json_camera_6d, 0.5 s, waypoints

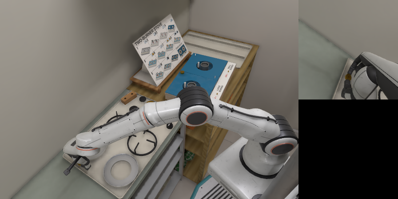R -324 305 1029, 8 70 71, -80 -38 46, 10, tips 25 44 154, 25 87 156, 9 63 92, -14 60 81, -31 59 74. Base. Camera 942, -8 -70 -71
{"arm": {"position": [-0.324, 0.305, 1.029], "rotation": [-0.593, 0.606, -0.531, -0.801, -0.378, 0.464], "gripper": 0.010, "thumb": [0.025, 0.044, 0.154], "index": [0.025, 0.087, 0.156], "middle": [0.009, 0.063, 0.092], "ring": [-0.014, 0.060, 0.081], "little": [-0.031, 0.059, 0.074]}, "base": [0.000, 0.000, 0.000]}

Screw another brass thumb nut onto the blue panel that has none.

{"arm": {"position": [-0.256, 0.328, 1.011], "rotation": [-0.847, 0.427, -0.317, -0.525, -0.576, 0.627], "gripper": 0.000, "thumb": [0.025, 0.047, 0.153], "index": [0.025, 0.083, 0.154], "middle": [0.009, 0.063, 0.092], "ring": [-0.014, 0.059, 0.082], "little": [-0.030, 0.059, 0.074]}, "base": [0.000, 0.000, 0.000]}
